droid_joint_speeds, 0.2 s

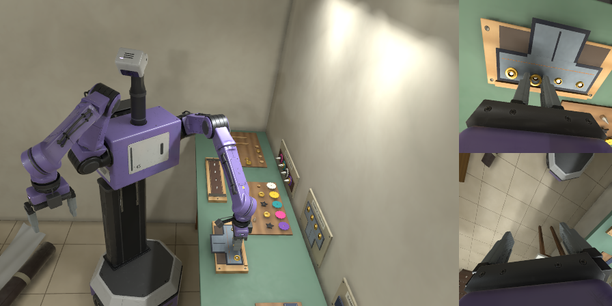R joints 165 -15 -54 102 51 -98 -26, 360 -466 335, 0 0 -100, 0 100 0, 94. L joints 124 -12 10 69 15 -63 86, 597 100 46, 0 0 -100, -79 62 0, 25. Torso joints 737. Base. Camera 1165 -666 1099, -55 63 -55, 69 72 12

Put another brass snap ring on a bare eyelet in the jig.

[0.00, 0.00, 0.00, 0.00, 0.00, 0.00, 0.00, 0.00, -0.06, -0.02, -0.01, -0.01, -0.02, 0.06, -0.01, 1.00, 0.000, 0.000, 0.000, 0.00]
